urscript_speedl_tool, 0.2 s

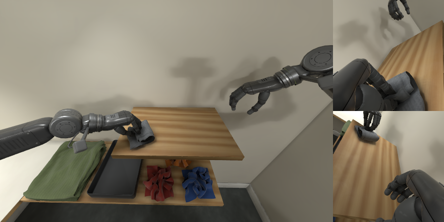R 301 250 365, -12 99 5, -93 -13 34, 44, tips 15 17 125, 21 77 125, 4 76 126, -12 77 122, -28 79 109. L -120 337 323, 42 88 23, -76 48 -44, 4, tips 12 -32 126, 18 -50 125, 4 -52 126, -13 -49 122, -28 -50 110. Base. Head 0 35. Camera 707, 0 58 81, 100 0 0

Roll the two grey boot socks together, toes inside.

speedl(in_tool([0.001, 0.001, -0.001, 0.00, 0.00, 0.00]), a=5) # right
rq_move(138) # right
set_thumb([0.000, 0.000, 0.000]) # right
set_index([0.000, 0.000, 0.000]) # right
set_middle([0.000, 0.000, 0.000]) # right
set_ring([0.000, 0.000, 0.000]) # right
set_little([0.000, 0.000, 0.000]) # right
speedl(in_tool([0.003, 0.003, -0.007, -0.54, -0.03, 0.02]), a=5) # left
rq_move(139) # left
set_thumb([-0.009, 0.244, 0.035]) # left
set_index([0.005, -0.253, 0.031]) # left
set_middle([-0.004, -0.178, 0.016]) # left
set_ring([-0.005, -0.193, 0.006]) # left
set_little([-0.001, -0.153, 0.001]) # left
set_base([0.000, 0.000, 0.00])
set_head([0.00, 0.00])
